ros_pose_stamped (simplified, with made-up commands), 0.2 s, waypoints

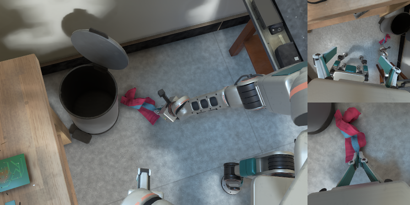R 494 -456 43, 31 -18 -93, -50 -87 0, 3. L 571 -15 768, 0 0 -100, 0 -100 0, 144. Camera 605 -44 1497, -6 -29 -95, -99 -9 9
right_pose: {position: {x: 0.4940, y: -0.4556, z: 0.0433}, orientation: {x: 0.950, y: -0.253, z: 0.176, w: 0.048}}
right_gripper: {position: 0.0026}
left_pose: {position: {x: 0.5712, y: -0.0153, z: 0.7677}, orientation: {x: 1.000, y: 0.001, z: 0.000, w: 0.000}}
left_gripper: {position: 0.1440}

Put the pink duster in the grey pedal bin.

right_pose: {position: {x: 0.4941, y: -0.4567, z: 0.0900}, orientation: {x: 0.950, y: -0.254, z: 0.177, w: 0.047}}
right_gripper: {position: 0.0019}
left_pose: {position: {x: 0.5710, y: -0.0156, z: 0.7676}, orientation: {x: 1.000, y: 0.001, z: 0.000, w: 0.000}}
